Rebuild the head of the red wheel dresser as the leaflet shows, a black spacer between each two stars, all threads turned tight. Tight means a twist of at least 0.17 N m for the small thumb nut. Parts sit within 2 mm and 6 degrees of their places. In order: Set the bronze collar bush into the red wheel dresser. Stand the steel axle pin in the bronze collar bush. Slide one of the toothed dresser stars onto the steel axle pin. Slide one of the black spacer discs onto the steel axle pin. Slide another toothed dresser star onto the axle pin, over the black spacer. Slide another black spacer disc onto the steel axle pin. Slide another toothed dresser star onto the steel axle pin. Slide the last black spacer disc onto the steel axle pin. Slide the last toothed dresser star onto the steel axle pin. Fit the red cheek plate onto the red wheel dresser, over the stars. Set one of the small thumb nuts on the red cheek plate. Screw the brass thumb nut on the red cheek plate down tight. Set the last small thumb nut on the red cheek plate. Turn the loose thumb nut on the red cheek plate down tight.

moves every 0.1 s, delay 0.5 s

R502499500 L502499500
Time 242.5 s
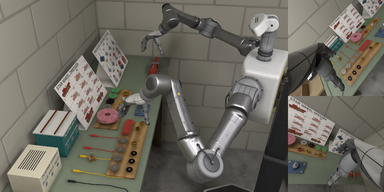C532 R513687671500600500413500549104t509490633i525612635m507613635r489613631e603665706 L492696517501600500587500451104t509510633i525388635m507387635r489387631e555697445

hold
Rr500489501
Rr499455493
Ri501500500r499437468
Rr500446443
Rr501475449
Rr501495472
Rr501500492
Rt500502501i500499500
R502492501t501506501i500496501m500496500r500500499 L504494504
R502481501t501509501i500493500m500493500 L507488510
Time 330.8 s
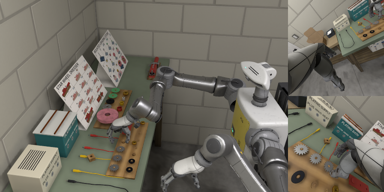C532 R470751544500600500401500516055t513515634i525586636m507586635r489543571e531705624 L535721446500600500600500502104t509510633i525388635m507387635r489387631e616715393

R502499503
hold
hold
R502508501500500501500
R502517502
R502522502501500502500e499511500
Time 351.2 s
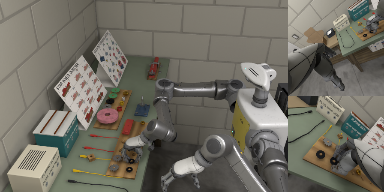C532 R486764523497600501403497524024t515531634i526573635m506570635r489544566e528714606 L535721446500600501600500502104t509510633i525388635m507387635r489387631e616715394

R504457528t499507498r500501499e504477523
R502459535t499507498
R501468545t499507498
R500478551t499507498
R499488555500499499500t499507499
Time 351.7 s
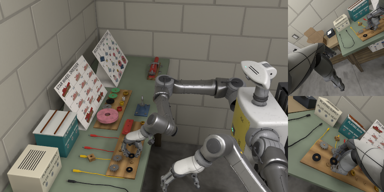C532 R486754526497600501403496524024t515531634i526573635m506569635r489545561e529708608 L535720446500600501600500502104t509510633i525388635m507387635r489387631e616715393

R498495556t499507499m501498500e515499547
R498497556t499507498e518499547
R499498556501500499500t499507498e520502546
R499499556500499498500t499507498e523502545
R498500556t499507498
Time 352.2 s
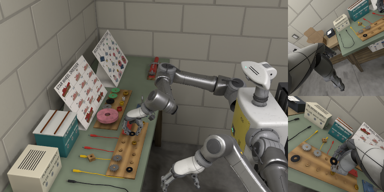C532 R486736546496600500403496524024t515531634i526573635m506569635r489546560e532699627 L535721446500600501600500502104t509510633i525388635m507387635r489387631e616715393

R498499556t499507498
R499499556t499507498
R500499556501499499500t499507498
R501499556t499507498e533499535
R502499556t499507499e534498532
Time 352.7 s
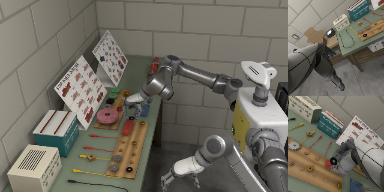C532 R485735575498600500403498522024t515531634i526573635m507570635r489546560e542699653 L535721446500600501600500502104t509510633i525388635m507387635r489387631e616715393

R504499556500500500500t499507499e536497530
R505499556t499507499
R506499555500499500500t499507498
R507499555t499507498
R509499555t499507498
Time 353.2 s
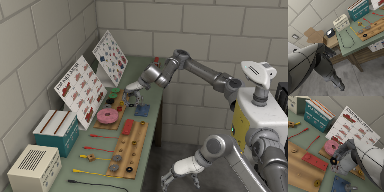C532 R483735605499600501402499521024t515531634i526573635m507570635r489546560e558700674 L535721446500600501600500502104t509510633i525388635m507387635r489387631e616715393

R510499555499500500500t499507498
R511499554t499507498
R513499554t499507498
R514499554500499501500t499507498
R514499554t498507498
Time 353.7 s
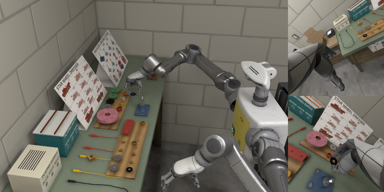C532 R485735635500600500402500520024t515531634i526573635m507569635r489546560e578698689 L535721446500600501600500502104t509510633i525388635m507387635r489387631e616715393

R515499553t498507498
R516499552t498507499
R517499552500500500500t498507499
R518499552500499501500t498507499
R519499552t498507498
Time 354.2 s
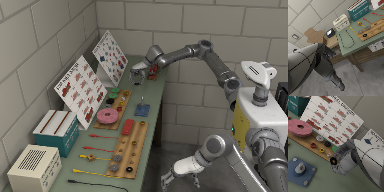C532 R491735664499600499402500519024t515531634i526573635m507569635r489546560e598695696 L535721446500600501600500502104t509510633i525388635m507387635r489387631e616715393

R519499553t498507498
R518499552500500500500t498507498
R518499552t498507498
R518498552500499501500t498507498
R519498552t498507498
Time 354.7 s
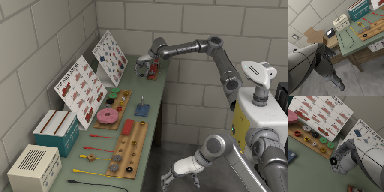C532 R498735693499600499402499518024t515531634i526573635m507569635r489546560e613690698 L535720446500600501600500502104t509510633i525388635m507387635r489387631e616715393

R518503548t498507498
R515513542t498507498
R511520531500500500500t498507498
R507521516t498507498
R503516505t498507498
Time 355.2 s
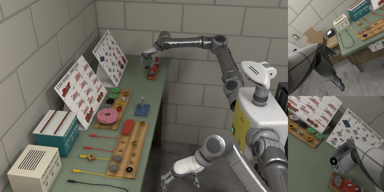C532 R507735721498600498401498517024t515531634i526573635m507569635r489546560e619688698 L535720446500600500600500502104t509510633i525388635m507387635r489387631e616715393

R502507500t498507498
R501500499501500500500t498507499
Rt498507499
Rt498507499
Rt498507498
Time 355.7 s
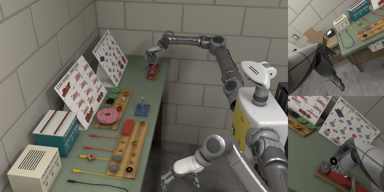C532 R514743741497600497401498516024t515531634i526573635m507569635r489546560e617690699 L535720446500600500600500502104t509510633i525388635m507387635r489387631e616715393

Rt498507498
R501499497t498507498
Rt498507498
R501498498t498507498
Rt498507498
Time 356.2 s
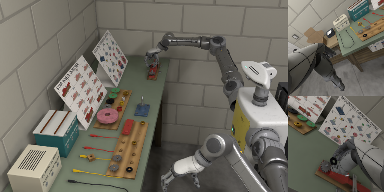C532 R514745741498600498401498516024t515531634i526573635m507569635r489546560e617690699 L535720446500600500600500502104t509510633i525388635m507387635r489387631e616715393

Rt498507498
R501500499t498507498
R504505497t498507498
R507512495t498507498
R506513496t498507498
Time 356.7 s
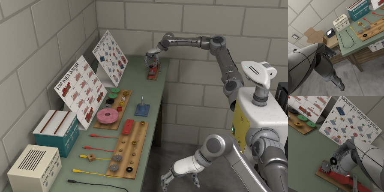C532 R514745741498600498401498516024t515531634i526573635m507569635r489546560e618690699 L535720446500600500600500502104t509510633i525388635m507387635r489387631e616715393

R503511498t498507499
R501508499t498507499
R501505499t498507499
Rt498507498
Rt498507498
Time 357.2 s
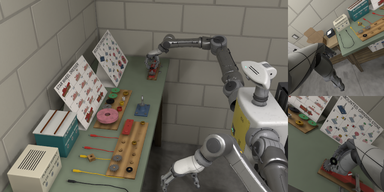C532 R515749740498600498401498516024t515531634i526573635m507569635r489546560e619689699 L535720446500600500600500502104t509510633i525388635m507387635r489387631e616715393

Rt498507498
R501499500t498507498
Rt498507498
R501503499t498507498
R501507498t498507498
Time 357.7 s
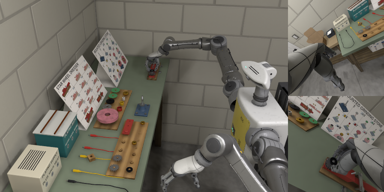C532 R515752739498600498401498516024t515531634i526573635m507569635r489546560e619690699 L535720446500600500600500502104t509510633i525388635m507387635r489387631e616715393

R501506498t498507498
Rt498507498
Rt498507498
Rt498507498
Rt498505499i499496499
Rt499502500i500499500m500499500
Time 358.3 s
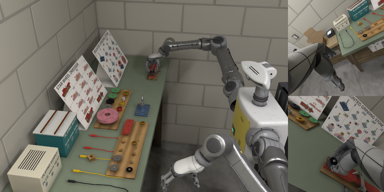C532 R515754739498600498401498516024t515531634i526573635m507569635r489546560e619690699 L535720446500600500600500502104t509510633i525388635m507387635r489387631e616715393

Rt500499500i500501500m500501500
hold
Ri500501500m500502500
Rt500499500i500501500
Rt500497500i500503500m500503500
Rt499496500i500504500m500504500
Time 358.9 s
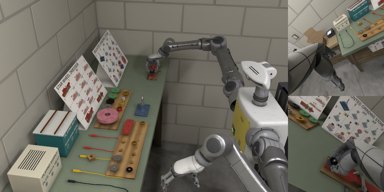C532 R515755739498600498401498516025t515530634i526573635m507569635r489546560e619690699 L535720446500600500600500502104t509510633i525388635m507387635r489387631e616715393

Rt499496500m500506500r500498504
Ri500501500r500497507
Rt500498500r500497507
Ri500499500r500499506
Rr500500505
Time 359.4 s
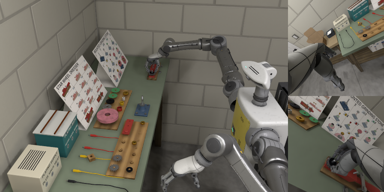C532 R515755739498600498401498516029t515529634i526575635m507572635r489546560e619690699 L535720446500600500600500502104t509510633i525388635m507387635r489387631e616715393

hold
hold
R501488500
R501475499t500498500i500502500m499502500
R500463495t499494500i500506500m499506500
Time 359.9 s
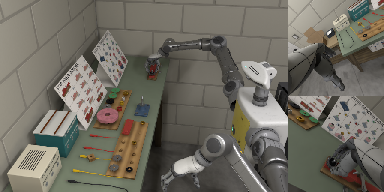C532 R515755739498600498401498516037t514524634i526578635m507578635r489543568e619690699 L535720446500600500600500502104t509510633i525388635m507387635r489387631e616715393

R497459487t499491500i500509500m500509500
R491466472m500507500
R485478459500501500500
R480488452500503499500
R479494449500504499500
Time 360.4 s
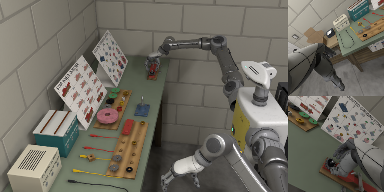C532 R515750739498600498401498516038t514524634i526578635m507578635r489543571e619689699 L535720446500600500600500502104t509510633i525388635m507387635r489387631e616715393

R479498449500504500500
R479499449500504500500
R479500449500504500500e479506500
R478500449500504500500
R478498449500504500500
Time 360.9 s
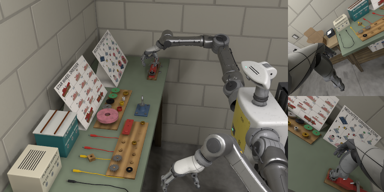C532 R509735723498600499402498518055t513515634i526586635m507587635r489543571e620687698 L535720446500600500600500502104t509510633i525388635m507387635r489387631e616715393

R479500450499504500500
R479499449500503500500
R480499449500503500500
R481499449500503500500
R482499448500504500500
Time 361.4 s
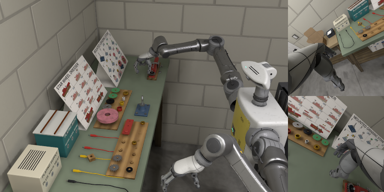C532 R498735696499600499404499526056t513515634i526587635m507587635r489543571e612690698 L535720446500600500600500502104t509510633i525388635m507387635r489387631e616715394

R483499448500504499500
R484499447500504499500
R486500447500503500500e458505479
R487500447500503500500
R488499447500504500500
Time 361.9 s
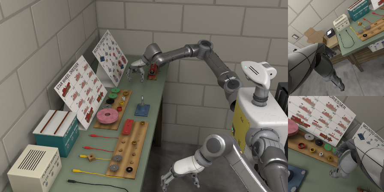C532 R486735668499600499406499533056t513515634i526587635m507587635r489543571e594696695 L535720446500600500600500502104t509510633i525388635m507387635r489387631e616715393

R488499447500504500500
R489499447500503500500
R491499447500503500500e463500465
R493499447500504500500e465499463
R494499446500504500500e466500460
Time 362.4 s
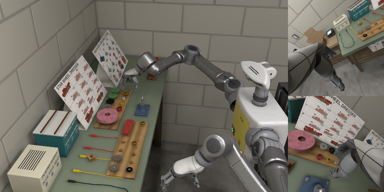C532 R477735637500600500409500541056t513515634i526587635m507587635r489543571e567700682 L535720446500600500600500502104t509510633i525388635m507387635r489387631e616715393

R494499446500504500500e468499457
R495499447500503500500
R496499446500503500500
R497499447500504501500e477491452
R498500447500504501500e482485453
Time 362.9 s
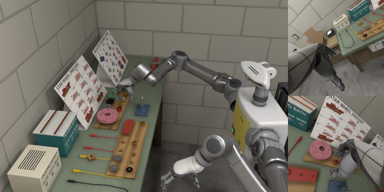C532 R472735608500600500412500547056t513515634i526587635m507587635r489543571e548701663 L535721446500600500600500502104t509510633i525388635m507387635r489387631e616715393

R498499447500503501500e484488451
R498499446500503500500e487485447
R498499447499504500500e490486446
R498498447499504501500e492494445
R498499447500504501500e494501442
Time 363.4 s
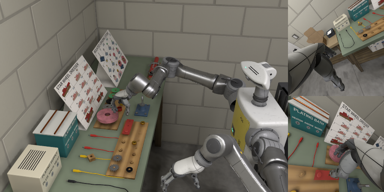C532 R469735581500600500415500553056t513515634i526587635m507587635r489543571e538699644 L535721446501600500600499502104t509510633i525388635m507387635r489387631e616715393

R498504449500504501500e496505442
R499511452500504501500e499509445
R499524463e500516458
R500533476e499521473
R500531489499500501500
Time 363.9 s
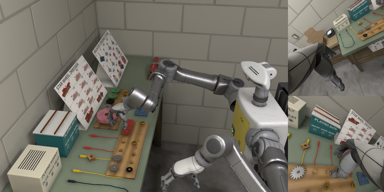C532 R468735552500600500419500559056t513515634i526587635m507587635r489543571e532692616 L535721446500600500600500502104t509510633i525388635m507387635r489387631e616715393

R501524498
R501512501
hold
hold
hold
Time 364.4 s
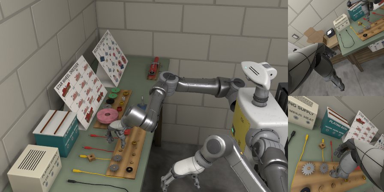C532 R467744529500600501422500563056t513515634i526587635m507587635r489543571e531698592 L535721446500600501600500502104t509510633i525388635m507387635r489387631e616715393

hold
hold
R502500503
R502500504
hold
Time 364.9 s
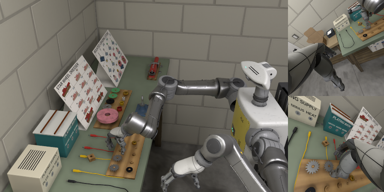C532 R467751528500600500422500563056t513515634i526587635m507587635r489543571e531702591 L535721446500600501600500502104t509510633i525388635m507387635r489387631e616715393

hold
hold
R502507501
R503516500501500501500
R503522500502500502500
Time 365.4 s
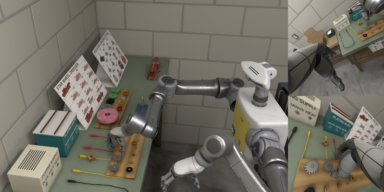C532 R467751529500600500422500563056t513515634i526587635m507587635r489543571e530702592 L535721446500600501600500502104t509510633i525388635m507387635r489387631e616715393

R503523501
R503519501
R502513501e500506497
R501507501
hold
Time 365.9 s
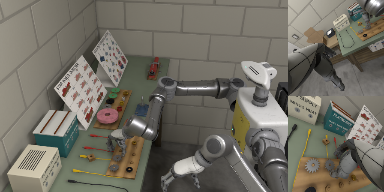C532 R467756528499600501422498563056t513515634i526587635m507587635r489543571e530704592 L535721446500600501600500502104t509510633i525388635m507387635r489387631e616715393

hold
hold
Rt501505500i500497500m500496500
Rt501506500i500495500m500495500
Rm500495500
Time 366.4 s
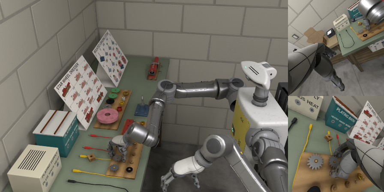C532 R468764528498600502422497563056t513515634i526587635m507587635r489543571e530708592 L535721446500600501600500502104t509510633i525388635m507387635r489387631e616715393

Rt501504500i500495500m500495500
Rt501503500i500495500m500495500
Rt500503500i500495500m500495500
Rt499500500i499500500m500499500
Rt500505499i499499499m500499499r500500499
Rt501510498i499497499m500497498r500500497
Rt501512498i500495499m500496498
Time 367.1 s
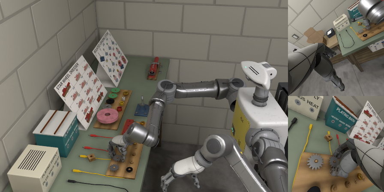C532 R468764528498600502422497563044t514521634i526581635m507581635r489543571e530708592 L535721446500600501600500502104t509510633i525388635m507387635r489387631e616715393

Rt500510499m500495499r500500497
Rt500510498i500494499r500500497
Rt500510498r500500497
Rt500510499m500495499r500500497
Rt500510499r500501497
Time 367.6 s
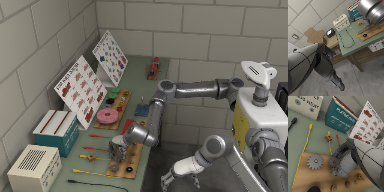C532 R468764528498600502422497563042t514522634i525580635m507579635r489543570e530708592 L535721446500600501600500502104t509510633i525388635m507387635r489387631e616715393

R502493502t500510499r500501497
R502484502t500510498r500501497
R502474506t500510498r500501498
R504466513t500510498r500501498
R505460521t500510498r500502499
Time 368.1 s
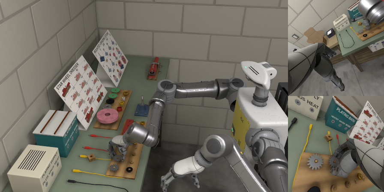C532 R468764528498600502422497563041t514522634i526580635m507579635r489543565e530708592 L535721446500600501600500502104t509510633i525388635m507387635r489387631e616715393

R506457528500500500500t500510498e504466524
R506460535t500510498e506462529
R505467543500499500500t500510498e507472539
R504479550500497499500t500510498e507485547
R503488555500496499500t500510498
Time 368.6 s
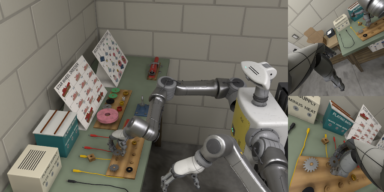C532 R468754531498600502422497563041t514522634i526579635m507578635r489545561e530703595 L535721446500600501600500502104t509510633i525388635m507387635r489387631e616715393

R502494556500495499500t500510498
R502498556500495499500t500510499
R503499556500496499500t500510499e515501548
R503499555500496499500t500510499e518500546
R502499555500496499500t500511498i499495500e520501544
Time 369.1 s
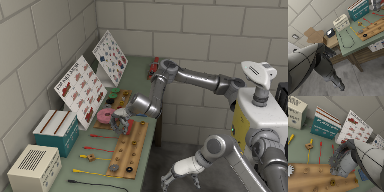C532 R470736550497600502421497561040t514522634i526579635m507578635r489547561e532688615 L535721446500600501600500502104t509510633i525388635m507387635r489387631e616715393

R502499556500496499500t500511498e522503543
R503500555499496499500t500511498
R505500555499496499500t500510498i499494499
R506499555500497499500t500510498
R507498554500497500500t500510498
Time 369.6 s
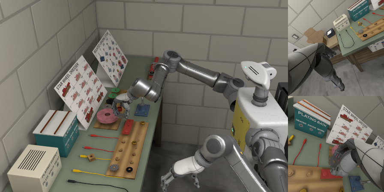C532 R471735580498600501416498554041t514522634i526579635m507578635r489547561e540688643 L535721446500600501600500502104t509510633i525388635m507387635r489387631e616715393

R508499554500496500500t500510498
R509499554500496499500t500511498
R511499555500496499500t500511498
R512500554499496500500t500511498
R513499553499496501500t500511498
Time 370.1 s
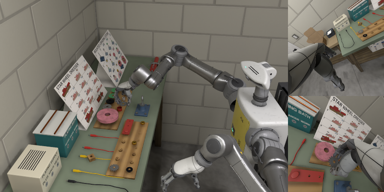C532 R472735609499600501412499548041t514522634i526579635m507578635r489547561e553690666 L535721446500600501600500502104t509510633i525388635m507387635r489387631e616715393

R514499553500497501500t500511498
R516499552500497500500t500511498
R516499552500496500500t500511498e535495515
R517499552500496500500t500511498
R519499552500497500500t500511498
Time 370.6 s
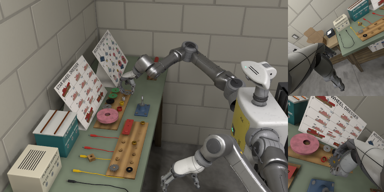C532 R476735638500600500409500541040t514522634i526579635m507578635r489547561e571692683 L535721446500600501600500502104t509510633i525388635m507387635r489387631e616715393

R520499551500497501500t500511498
R520499551500496501500t500511498
R521499551500496500500t499511498
R521499550500497500500t499511498
R522499549500497500500t499511498
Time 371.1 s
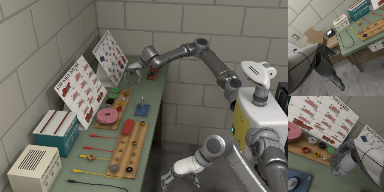C532 R484735667500600500406500534040t514522634i526579635m507578635r489547561e591691693 L535721446500600501600500502104t509510633i525388635m507387635r489387631e616715393

R522498550501497501500t499511498
R522499550501497501500t499511498
R522499549500496500500t499511498
R522499549500496500500t499511498
R522498550500497500500t499511498
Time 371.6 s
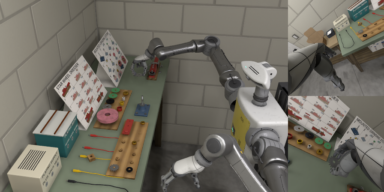C532 R494735694499600499404500528040t514522634i526579635m507578635r489547561e607689697 L535720446500600500600500502104t509510633i525388635m507387635r489387631e616715393

R521501547501497500500t499511498
R519506543501497500500t499511498
R515512533501497500500t499511498i500495499
R508517517t499511498
R503514505t499511498
